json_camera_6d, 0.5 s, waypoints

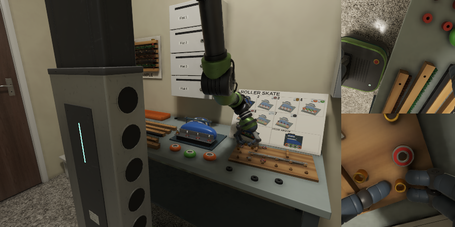R 388 164 950, 3 97 26, -64 -18 75, 17, tips 0 -17 129, 12 16 131, -12 16 131. L -417 -14 1095, 3 97 26, 36 -25 90, 126, tips 0 75 145, 12 -74 147, -12 -74 147. Base. Camera 426, -3 -97 -26
{"right": {"position": [0.388, 0.164, 0.950], "rotation": [-0.769, 0.185, -0.612, -0.639, -0.178, 0.748], "gripper": 0.017, "thumb": [0.000, -0.017, 0.129], "index": [0.012, 0.016, 0.131], "middle": [-0.012, 0.016, 0.131]}, "left": {"position": [-0.417, -0.014, 1.095], "rotation": [-0.934, -0.070, 0.351, 0.357, -0.253, 0.899], "gripper": 0.126, "thumb": [0.000, 0.075, 0.145], "index": [0.012, -0.074, 0.147], "middle": [-0.012, -0.074, 0.147]}, "base": [0.000, 0.000, 0.000]}

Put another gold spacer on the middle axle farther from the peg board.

{"right": {"position": [0.388, 0.165, 0.950], "rotation": [-0.769, 0.185, -0.612, -0.639, -0.179, 0.748], "gripper": 0.008, "thumb": [0.000, -0.013, 0.129], "index": [0.012, 0.012, 0.131], "middle": [-0.012, 0.012, 0.131]}, "left": {"position": [-0.417, -0.013, 1.095], "rotation": [-0.934, -0.070, 0.351, 0.357, -0.252, 0.900], "gripper": 0.126, "thumb": [0.000, 0.075, 0.145], "index": [0.012, -0.074, 0.147], "middle": [-0.012, -0.074, 0.147]}, "base": [0.000, 0.000, 0.000]}
